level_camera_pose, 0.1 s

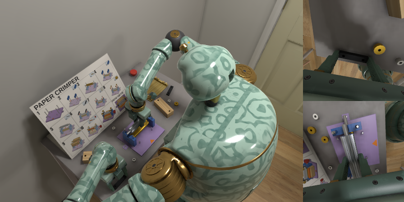R -53 897 598, 0 100 0, 78 0 -63, 27. L -133 978 353, 16 98 -13, 62 0 79, 72. Base. Camera 996, 1 78 63, 100 -1 0
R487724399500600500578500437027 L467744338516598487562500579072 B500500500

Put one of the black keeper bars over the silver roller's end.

R487725400500600500578500437016 L467745338516598487562500579061
